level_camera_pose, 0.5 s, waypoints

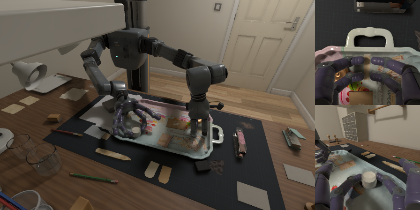R -74 462 462, 47 23 -85, -88 0 -48, 151, tips 22 -99 172, 22 94 173, -22 30 178, -22 -23 174. L 211 501 487, 22 97 -7, -29 0 -96, 13, tips 22 17 156, 22 -16 156, -22 -17 155, -22 16 155. Camera 506, 2 59 81, 100 -3 0
R481615366547523415412500452151t500500500i500500500m500500500r500500500 L553625372522597493471500404013t500500500i500500500m500500500r500500500

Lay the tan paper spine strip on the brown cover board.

R481618365546524415412500452151m500455480r500538482 L553626371523597493471500404001t500493500i500507500m500507500r500493500
